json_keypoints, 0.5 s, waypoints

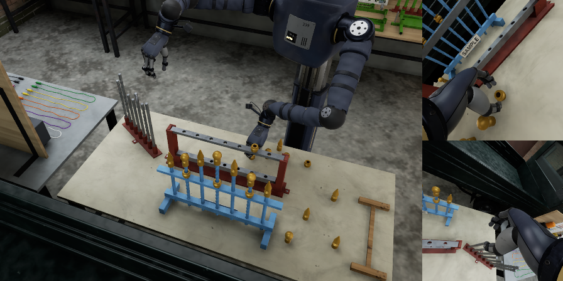R 661 -261 492, 0 0 -100, 100 0 0, 40, tips 15 20 125, 24 74 126, 6 74 125, -10 40 66, -21 39 59. L 402 21 49, 0 0 -100, -99 -11 0, 44, tips 15 -17 124, 24 -76 125, 6 -76 125, -10 -40 66, -21 -39 59. Base. Camera 1343 652 1252, -51 -48 -71, -68 73 -1
{"right": {"points": [660.8, -261.0, 612.1, 630.9, -261.1, 492.1, 690.7, -261.1, 492.1], "thumb": [15.1, 19.7, 124.5], "index": [23.6, 74.4, 125.5], "middle": [6.0, 74.5, 125.4], "ring": [-10.1, 39.8, 65.7], "little": [-21.0, 38.9, 59.3]}, "left": {"points": [402.5, 20.7, 169.2, 370.6, 17.4, 49.3, 433.8, 24.4, 49.2], "thumb": [14.7, -17.4, 124.2], "index": [23.9, -76.0, 125.4], "middle": [6.5, -76.1, 125.0], "ring": [-10.2, -40.1, 66.3], "little": [-21.2, -39.4, 59.4]}, "base": [0.0, 0.0, 0.000]}

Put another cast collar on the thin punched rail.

{"right": {"points": [660.8, -261.1, 612.1, 630.7, -261.0, 492.1, 690.9, -261.0, 492.1], "thumb": [15.3, 19.3, 124.6], "index": [23.6, 74.1, 125.6], "middle": [5.9, 74.7, 125.4], "ring": [-10.2, 39.9, 66.1], "little": [-20.6, 38.9, 59.2]}, "left": {"points": [402.7, 21.0, 140.7, 370.7, 17.8, 20.8, 434.2, 24.8, 20.7], "thumb": [14.9, -17.2, 124.2], "index": [23.9, -76.1, 125.4], "middle": [6.4, -76.1, 124.9], "ring": [-10.2, -40.0, 66.2], "little": [-21.8, -39.5, 59.0]}}
